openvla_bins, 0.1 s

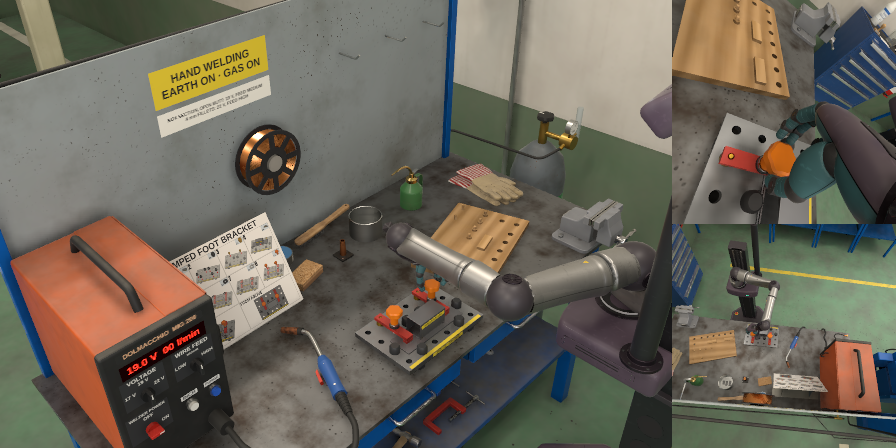R 265 163 1901, 4 82 56, 88 -30 38, 47, tips 15 15 124, 24 77 125, 6 78 126, -10 41 61, -22 40 56. Base. Camera 1332, -5 -82 -57

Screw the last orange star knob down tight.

128 128 128 127 113 118 124 128 128 128 127 128 128 128 128 128 128 127 128 128 128 129 128 128 128
